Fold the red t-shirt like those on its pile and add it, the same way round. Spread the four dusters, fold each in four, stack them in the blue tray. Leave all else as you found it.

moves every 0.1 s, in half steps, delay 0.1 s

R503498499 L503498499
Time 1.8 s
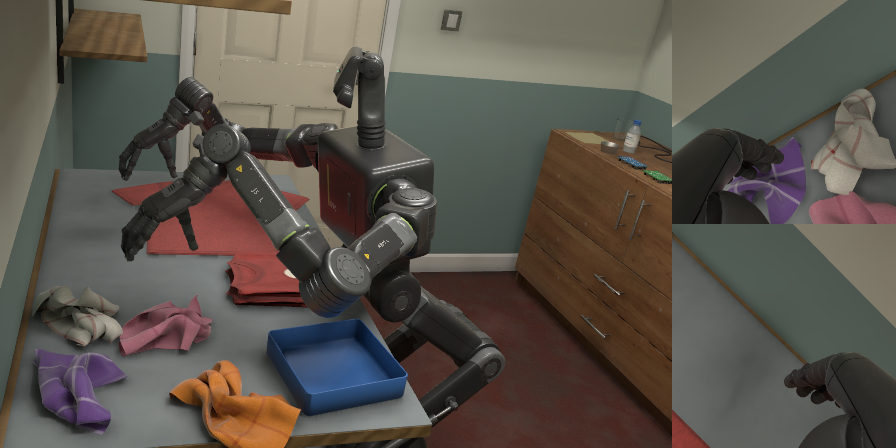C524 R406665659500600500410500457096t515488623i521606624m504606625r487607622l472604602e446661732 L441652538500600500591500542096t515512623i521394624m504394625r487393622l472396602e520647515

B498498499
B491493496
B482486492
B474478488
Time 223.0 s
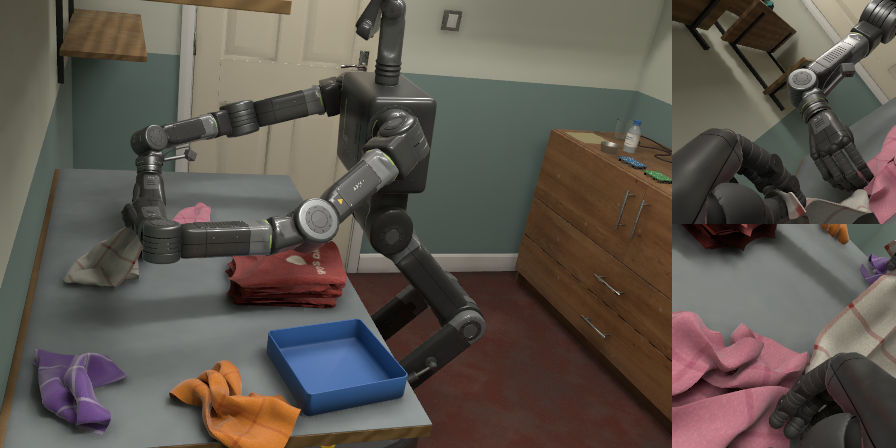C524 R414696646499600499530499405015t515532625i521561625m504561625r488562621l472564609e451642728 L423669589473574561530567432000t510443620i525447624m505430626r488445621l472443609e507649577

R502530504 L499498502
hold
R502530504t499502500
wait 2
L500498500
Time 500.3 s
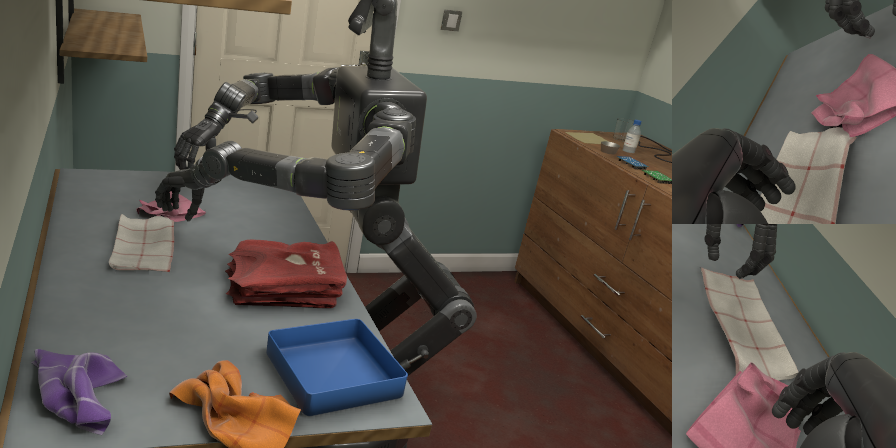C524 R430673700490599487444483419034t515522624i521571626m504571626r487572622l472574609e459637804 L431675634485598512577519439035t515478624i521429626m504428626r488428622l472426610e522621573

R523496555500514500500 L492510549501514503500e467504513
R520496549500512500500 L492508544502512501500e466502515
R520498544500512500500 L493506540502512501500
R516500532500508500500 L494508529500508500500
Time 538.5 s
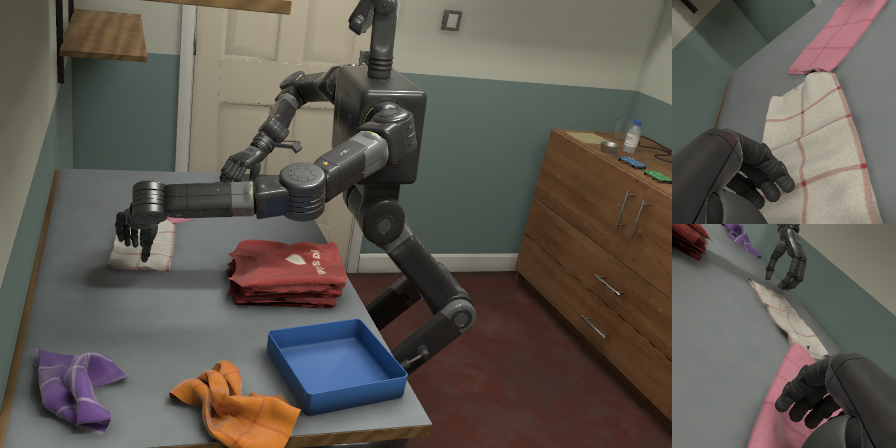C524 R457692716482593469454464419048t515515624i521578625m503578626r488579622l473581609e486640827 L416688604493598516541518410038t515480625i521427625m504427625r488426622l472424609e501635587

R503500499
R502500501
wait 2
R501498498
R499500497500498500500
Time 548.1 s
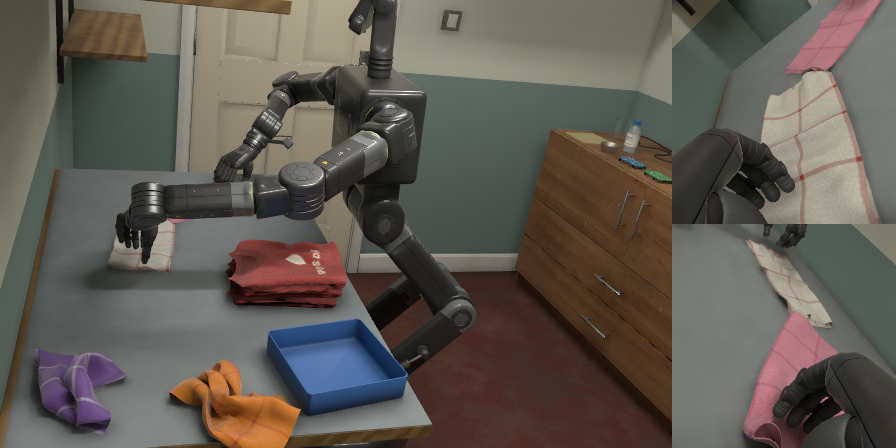C524 R452694718490598485443482420030t515525624i521571625m504571625r488573622l472575609e479640823 L417688603493598516540518410038t515480625i521427625m504427625r488426622l472424609e501635587

R496506495508504495500
R496504495506502497500m500501500
hold
hold
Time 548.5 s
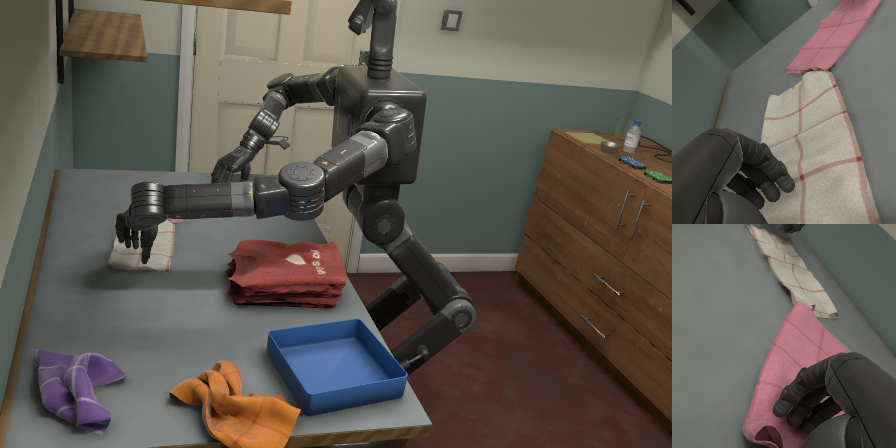C524 R451695717492599490442487420037t515521624i521572625m504572625r488573622l472575609e476641820 L417688603493598516540518410038t515480625i521427625m504427625r488426622l472424609e501635587

hold
R502500501501500498500t500502500i500498500m500498500r500498500l500498500
R500500500504502498500t500503500i500499500m500499500r500495500l500495500
R501500498504502498500t500508499i500497500m500498499r500495500l500495500
R499498497504500498500t500510498i500496499m500497499r500496500l500496500
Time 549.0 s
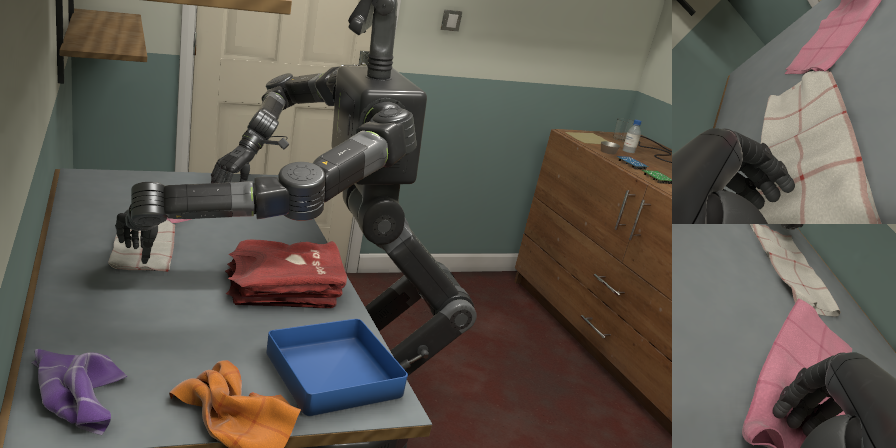C524 R451695717494599491441489420034t515522624i521571625m504571625r488570622l472572610e475641820 L417688603493598516540518410038t515480625i521427625m504427625r488426622l472424609e501635587

Rt501512497i500494499m500496499r500497500l500497500
R501498498504500498500t501510498i500494499m500496500
R501500498m500497500r500498500l500498500
R500500500504500498500t500505500i500496500m500497500r500497500l500497500
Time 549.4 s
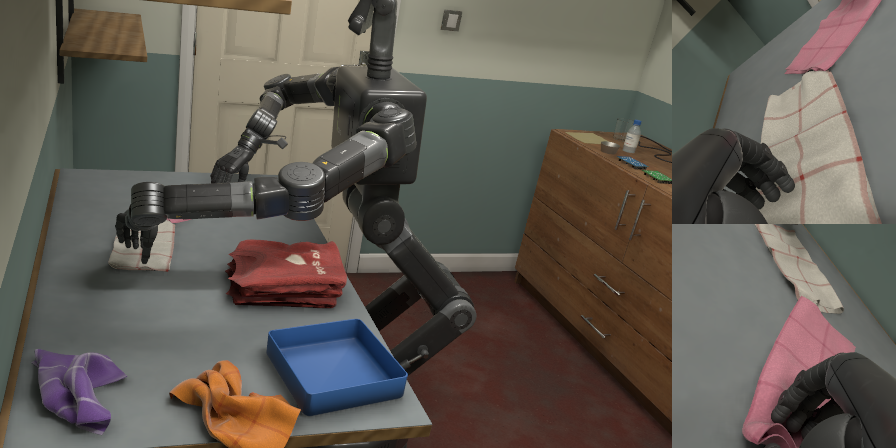C524 R451695717496600494441492420014t516536621i521564624m504567624r488566622l472568610e473642818 L417688603493598516540518410038t515480625i521427625m504427625r488426622l472424609e501635587

R500500500504500498500t500504500i500497500m500497500r500497500l500496500
R501498498504500498500t500504499i500496499m500497499r500497500
R499498497504500498500t500504499i500496499m500496499r500496500l500496500
hold
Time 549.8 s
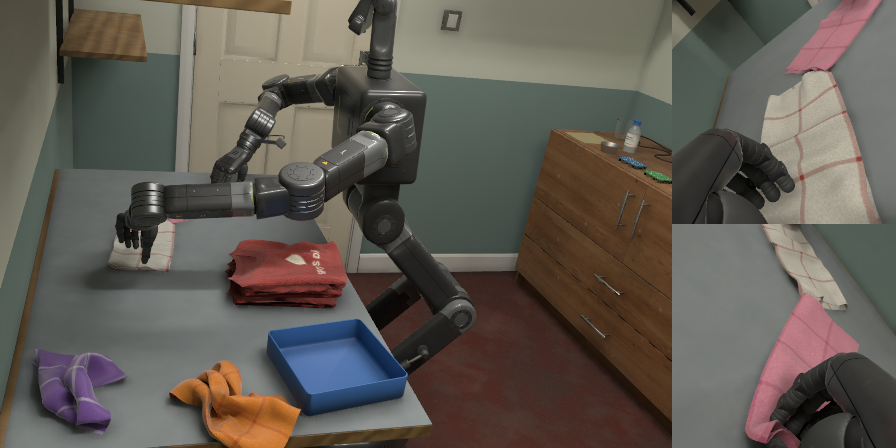C524 R451696717498600497441496420007t516540621i521560623m504563624r488562622l472564610e472642817 L417688603493598516540518410038t515480625i521427625m504427625r488426622l472424609e501635587

hold
Rt500503499i500498500m500498500r500498500l501499500
Ri500497500l501499500
Rt500504499m500498500
Rm500498500r500499500l500498500
Rt500504499i499497499m500498500r500499500
Rm500498500r500498500l500498500
Rt500504499m500498500
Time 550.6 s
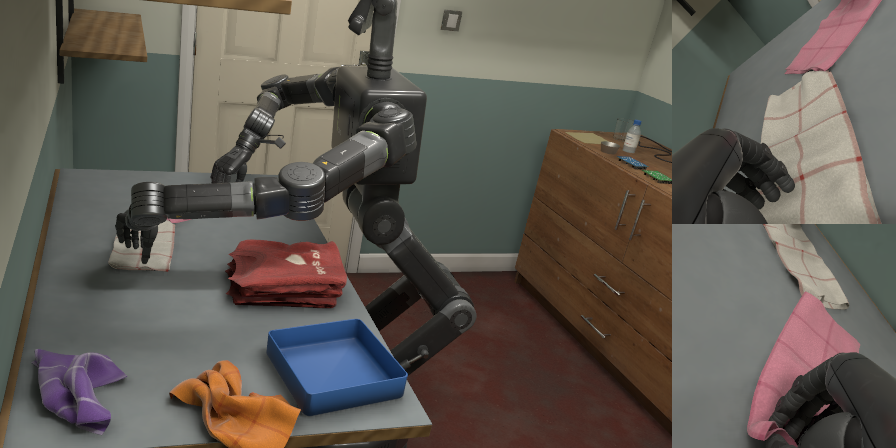C524 R450696717498600497441496420002t517542621i520558624m504559624r488557622l473559610e472642816 L417688603493598516540518410038t515480625i521427625m504427625r488426622l472424609e501635587

Rm500498500
Rt500504499i500497500l500499500
Rt500505498i500496499m500498499r500499500
Rm500497499l500499500
Ri500496499r500499500l500499500
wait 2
R502486501501500498500r500499500
R503474499i500496499
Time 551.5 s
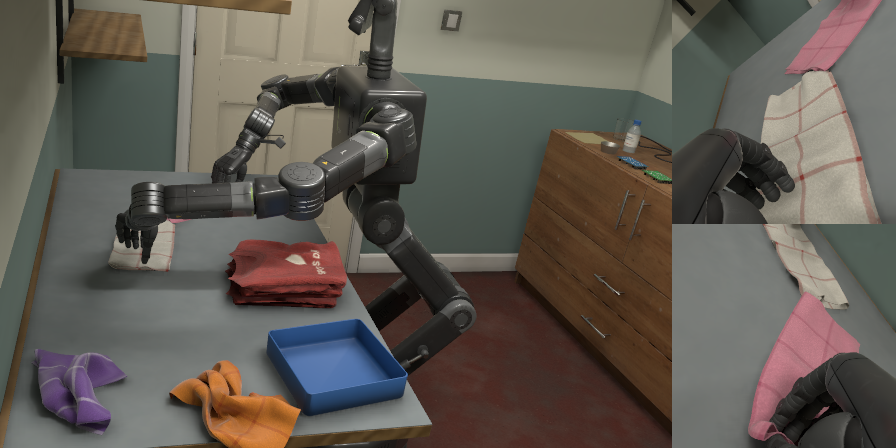C524 R450695717498600497441497420001t516542621i520557624m504557624r488555622l472557610e471641816 L417688603493598516540518410038t515480625i521427625m504427625r488426622l472424609e501635587

R501464498
R501462498t500506499l500499500
R499460497
R499458495t500507498
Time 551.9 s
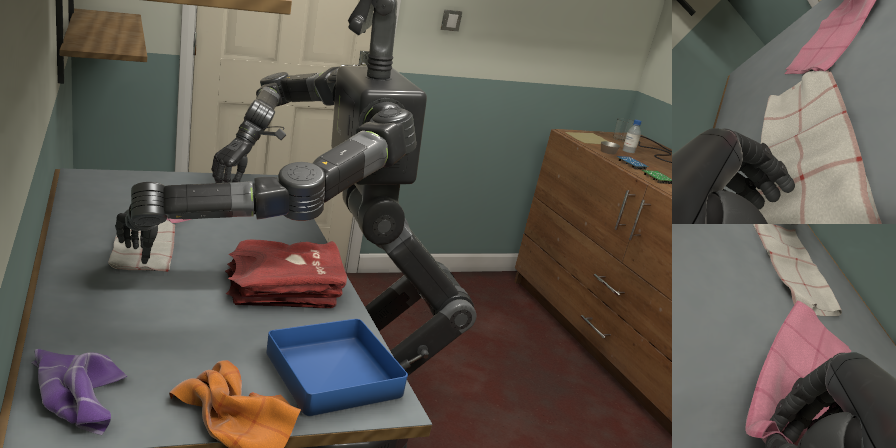C524 R450689716499600497441497420000t516542622i520557625m504557624r488555622l472557610e470639816 L417688603493598516540518410038t515480625i521427625m504427625r488426622l472424609e501635587

R494456490501500498500i500494498m500497499r500499500l500499500
R490454485504502498500
R484456476
R480458472504502498500
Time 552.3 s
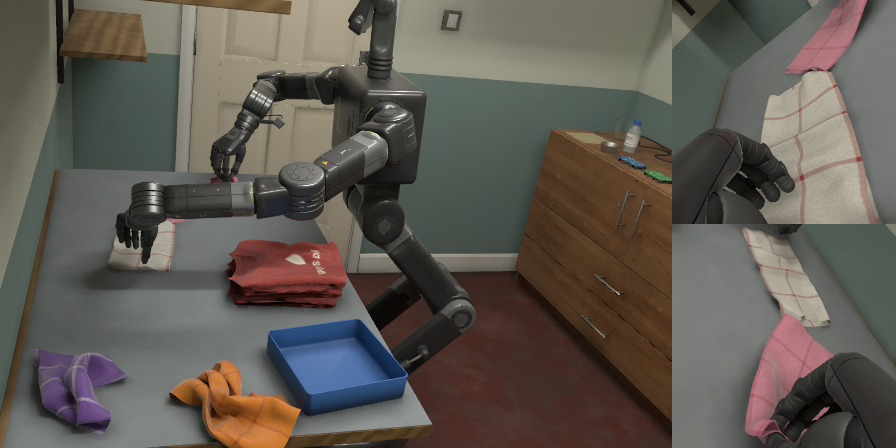C524 R448679713500600499440499420000t517542622i521557625m504557624r488554622l472556610e465636812 L417688603493598516540518410038t515480625i521427625m504427625r488426622l472424609e501635587

R477462468504502498500t500507497
R475466467504502498500e461482456
R475468464504502498500
R473470463505502496500
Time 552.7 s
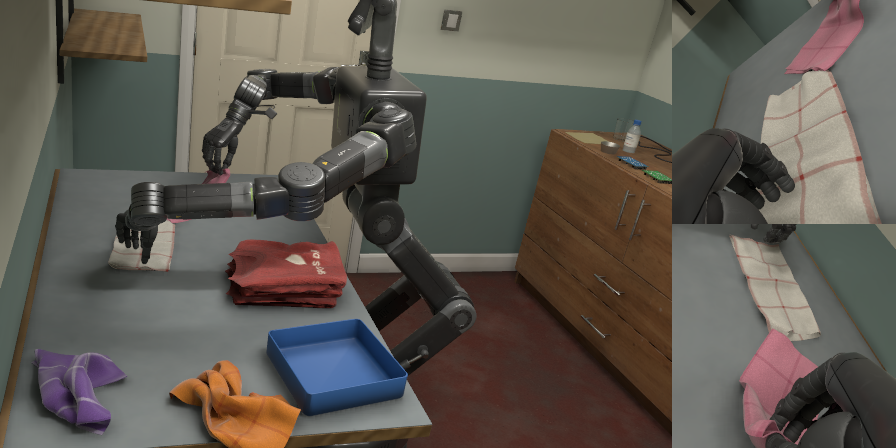C524 R443673707501600501439502421000t517542622i521557625m504557624r488554622l472555610e459634806 L417688603493598516540518410038t515480625i521427625m504427625r488426622l472424609e501635587

R473478463505502496500
R472486465504502498500
R474492466504502498500
R475494467504500498500
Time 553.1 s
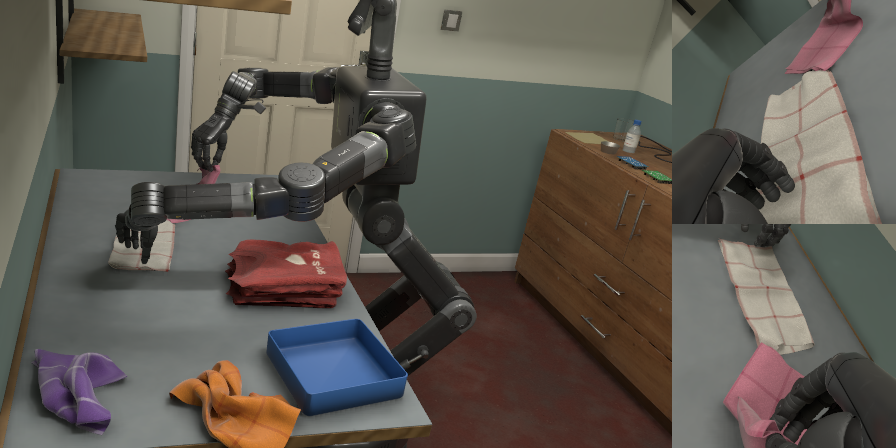C524 R437669699505600505438507422000t517542622i521557625m504557624r488554622l472555610e451632794 L417688602493598516540518410038t515480625i521427625m504427625r488426622l472424609e501635587

R476496470504500498500
R478496471503500499500
R480496474503500499500
R484498479503500499500
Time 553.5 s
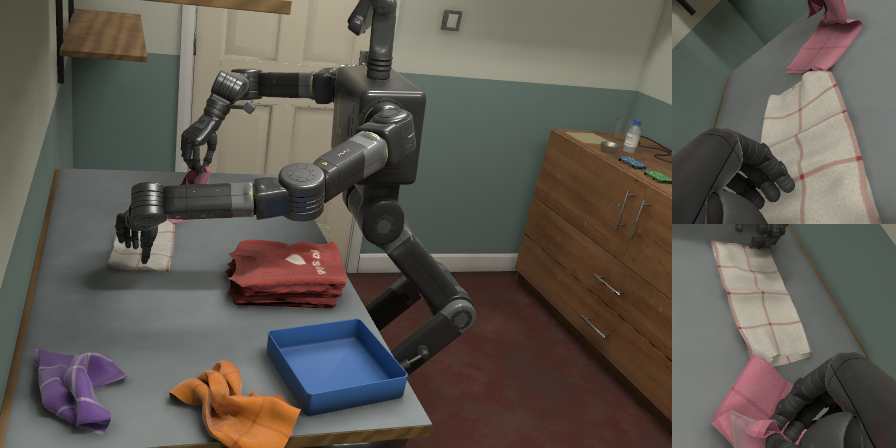C524 R432669693506599508438510422000t517542622i521557625m504557624r488554622l472555610e448631786 L417688602493598516540518410038t515480625i521427625m504427625r488426622l472424609e501635586

R491498488
hold
hold
hold
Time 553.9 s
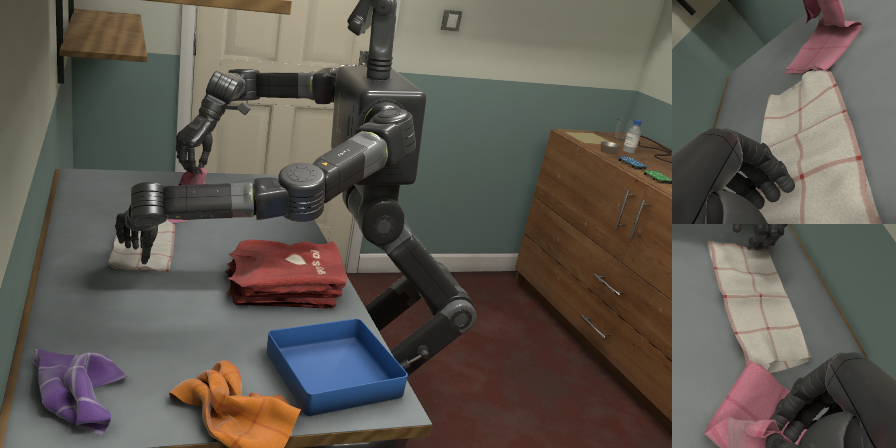C524 R431669691507599509438511422000t517542622i521557625m504557624r488554622l472555610e447631784 L417688602493598516540518410038t515480625i521427625m504427625r488426622l472424609e501635586

hold
hold
R501498503
hold
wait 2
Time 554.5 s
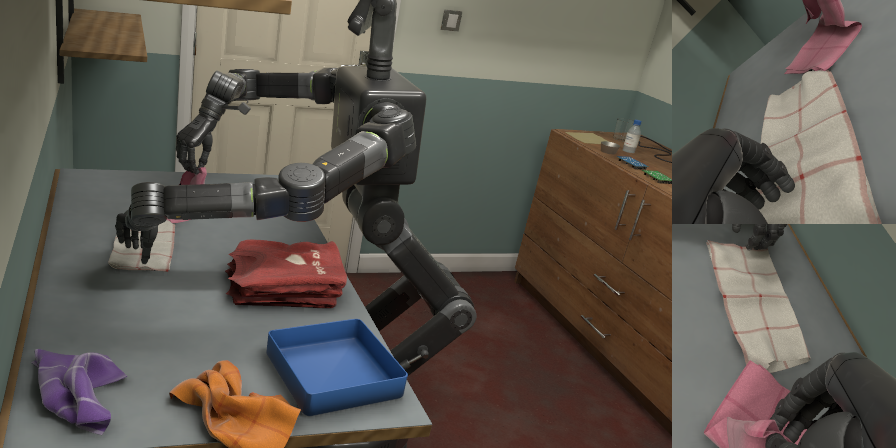C524 R431669691507599508438511422000t517542622i521557625m504557624r488554622l472555610e447631784 L417688602493598516540518410038t515480625i521427625m504427625r488426622l472424609e501635586

hold
R508498510 L501490517498498499500t500494500i500504500m500504500r500506500l500504500
R515498518497498501500 L502482532
R518498525 L505474543496496500500i500504500m500504500r500506500l500504500e515484486
R521498524497498501500 L507472546496494500500t500495500i500504500m500504500r500506500l500505500e516482484
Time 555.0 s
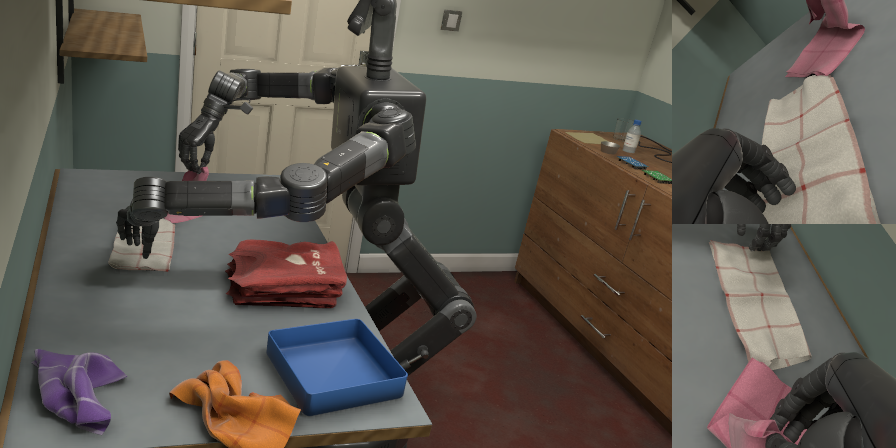C524 R433669694506600507439510422000t517542622i521557625m504557624r488554622l472555610e448632787 L417686607493599515541516410029t515474625i521431625m504430625r488432622l472428609e503634585

R521500524496500502500 L507472551497492498500t500495500i500504500m500504500r500506500l500505500e515484486
R522502525496498502500 L508476553497492498500i500504500m500504500r500506500l500505500e512488488
R520500526496498502500 L509478556497492498500t500496500i500504500m500504500r500506500l500506500e511488490
R520498526 L512482563497492498500t500495500i500504500m500504500r500506500l500506500e510488492
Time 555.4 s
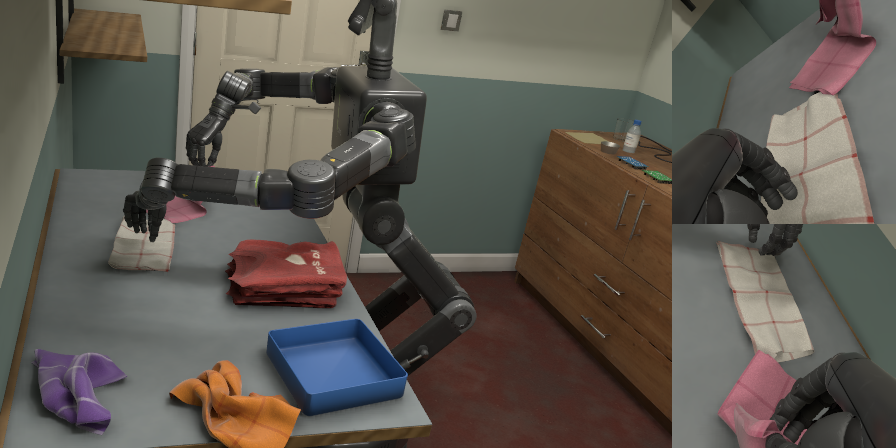C524 R436669697505600505439507421000t517542622i521557625m504557624r488554622l472555610e450632792 L418682616494599512546513412020t515470625i521435625m504435625r488438622l472433609e506631582

R521500524497498501500 L515490565498492499500i500505500m500504500r500506500l500506500e509492493
R519502523497498501500 L517494566498494499500t500495500i500505500m500504500r500506499l500506500
R516502521 L521498566499494497500t500495500i500505500m500504500r500506499l500506500
R515504518498500503500 L524498570500492496500t500495500i500505500m500504500l501506500
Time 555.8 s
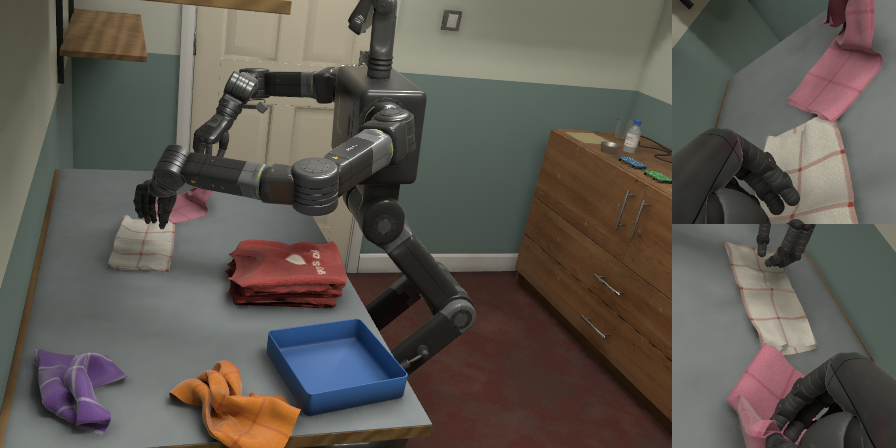C524 R440670702504600503440505420000t517542622i521557625m504557624r488554622l472555610e454633798 L422680630495599510551511415008t515463625i521441625m504440625r487446621l472442609e508629581

R515506518 L525498571502492497500t500495500i500505500m500504500l501505500
R515508518497498501500 L528500570501494498500t500495500i500505500m500504500
R515506518497498501500 L531500569501494498500i500505500m500504500e496488500
R513508517 L530500571499492497500i500504500m500504501
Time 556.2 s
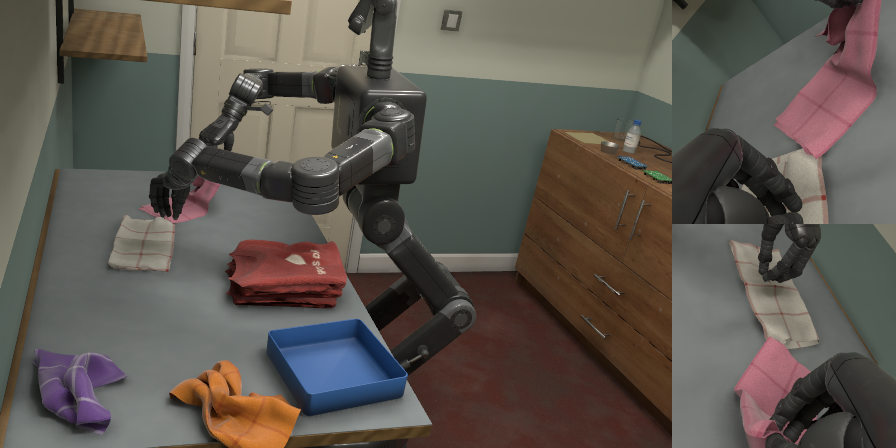C524 R442671705502600502440503420000t517542622i521557625m504557624r488554622l472555610e456633802 L427681643496599510555510417000t515459625i521446626m504444625r488449621l473447610e508629581

R514510515498500503500 L528500570500492496500m500504500
R514510515 L529500568502494497500t500493497i500505498m500501499
R515512518497498501500 L528502567502494497500t501488495i499507497m500501498
R515514518497498501500 L525504564501492498500t501494498i499504499m500499500
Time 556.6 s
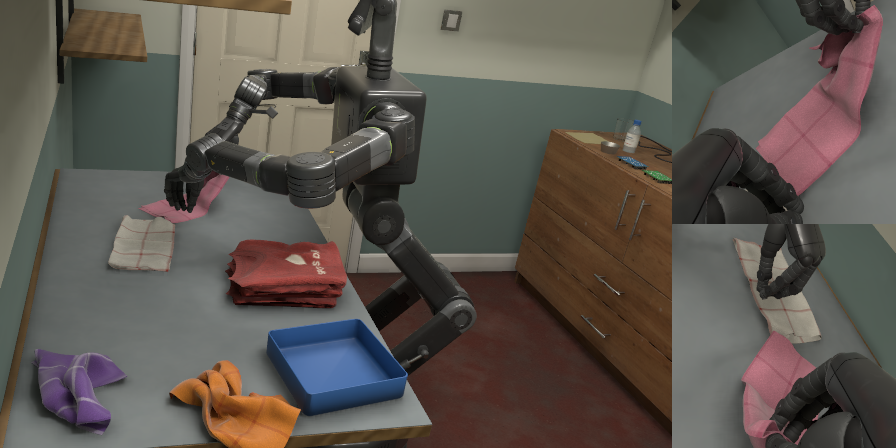C524 R445674709501600500441501419000t517542622i521557625m504557624r488554622l472555610e460635807 L433681659499599510560509420000t515457624i521448626m504448624r488449621l473447609e504626582

R517516519497500501500 L523506563501492498500t501495499
R515518518 L524512558502492497500t501496499
R515522518499500502500 L521514554502492497500
R516522516498500503500 L521518552504494498500e477504519
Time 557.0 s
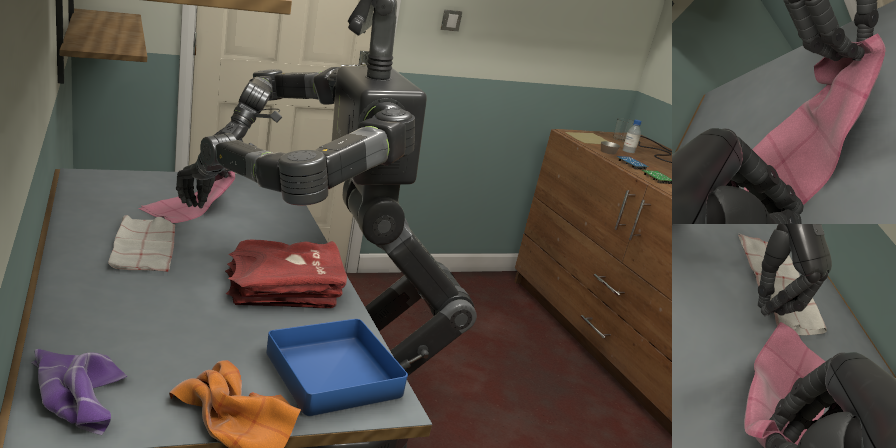C524 R448678713500600499441499419000t517542622i521557625m504557624r488554622l472555610e464636812 L438684671500599511565508424000t514457624i521448626m504447625r488449621l473447609e500627586

R514522515 L518518548504494498500e480508518
R514522515497500501500 L518518543503494499500
R512522514 L516518540501494498500t501496499i500503499
R512518512499500502500 L513516533501496498500
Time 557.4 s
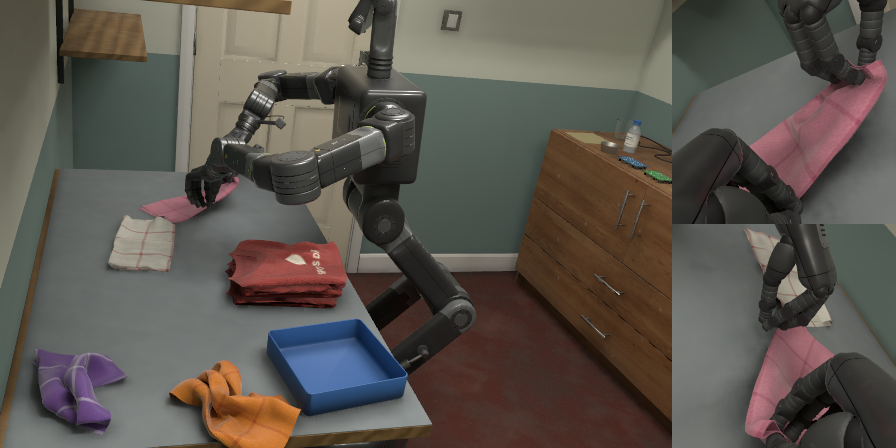C524 R450683716499600497441497419000t517542622i521557625m504557624r488554622l472555610e469637816 L441688680501599513568508427000t514457624i521448626m504447625r488449621l473447609e496630589

R508510507 L508508521
Lt501496498i500502499
hold
hold
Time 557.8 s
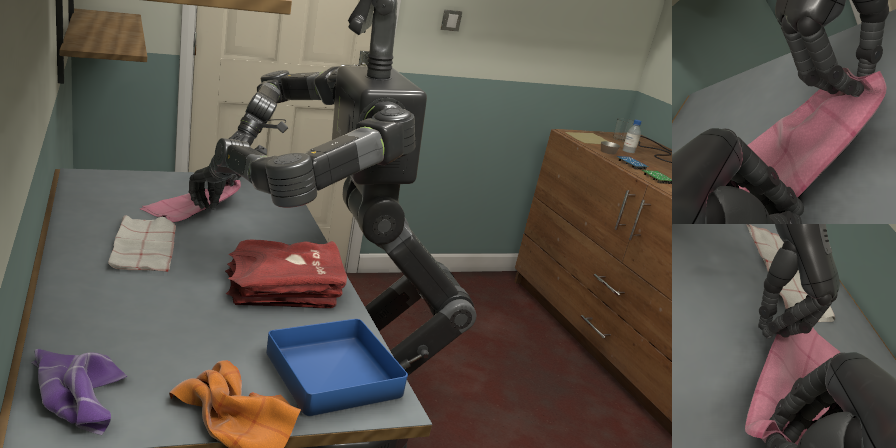C524 R451684717498600497441497419000t517542622i521557625m504557624r488554622l472555610e470638817 L442689683502599513568508428000t514459624i521450625m504447625r488449621l473447609e495631591

Lt501494498
Lt501494498
R502498497 L502498497i501500500
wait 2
R501498498
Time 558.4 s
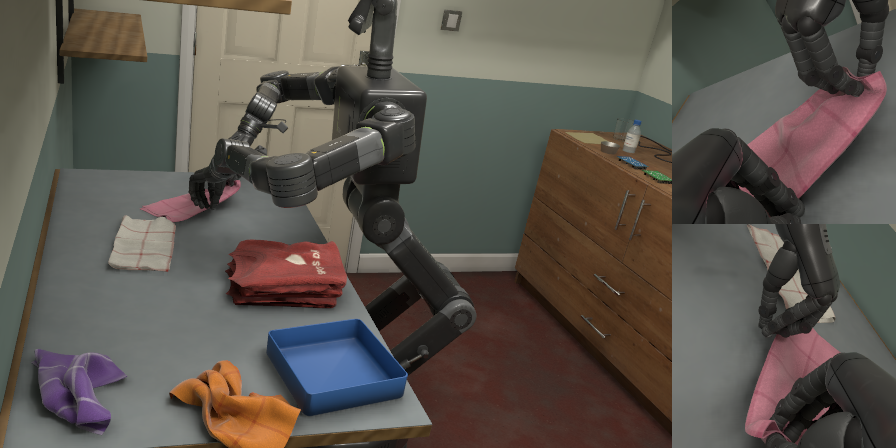C524 R451684716498600497441497419000t517542622i521557625m504557624r488554622l472555610e470638816 L442689682502599513568508428000t513459624i522451625m504447625r488449621l473447609e495631590

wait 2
L500498500
L496500507t501495499
R501496498 L489500514
R499496497 L483500520i500499500
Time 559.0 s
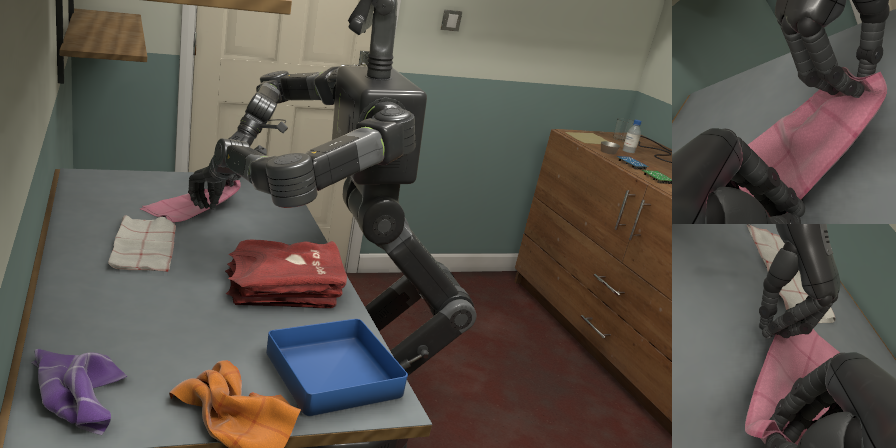C524 R451684716498600497441497419000t517542622i521557625m504557624r488554622l472555610e470638816 L441689683502599513568508428000t514459624i522450625m504447625r488449621l473447609e494632592

L483500520t501496498
R499498497 L485500517502498501500t501497498
R500496496 L490502513
L493508508t501495499
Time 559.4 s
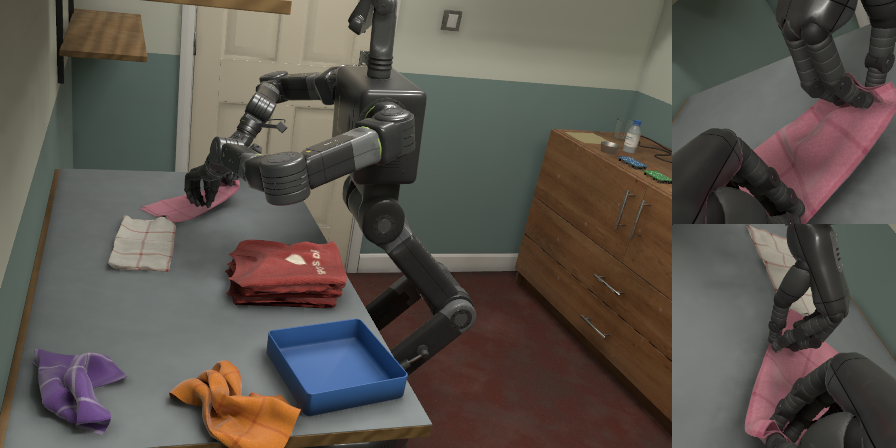C524 R451684716498600497441497419000t517542622i521557625m504557624r488554622l472555610e469638815 L438690687502599514569509428000t514459624i522451625m504447625r488449621l473447609e491633595

R502496497499500502500 L497516505500500500500t501495499i500499500
R501498498 L501522503
R501498498 L502522501t501495498
hold
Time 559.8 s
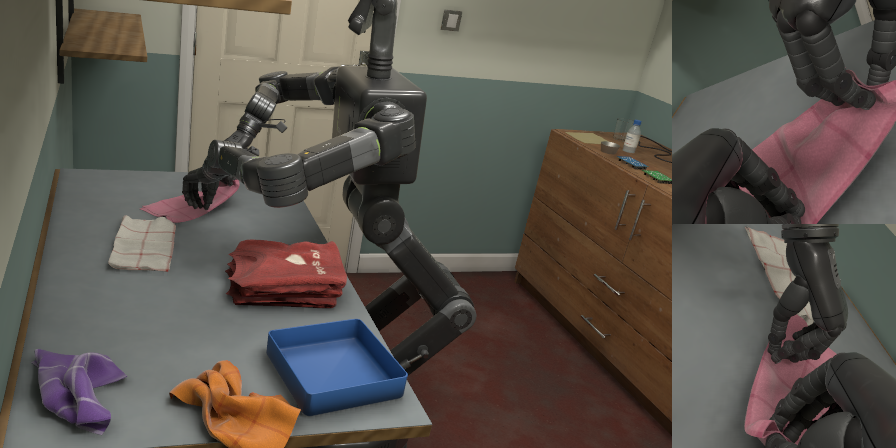C524 R450684715498600497441496419000t517542622i521557625m504557624r488554622l472555610e469638815 L437694688502599514569509428000t514459624i522451625m504447625r488449621l473447609e491635597

Lt501491497i500501499m500501499r500504500l500504500
Lt502483494i499506497m500503498
Lt503477491i499509495m500505497
R501498498 Lm500504498
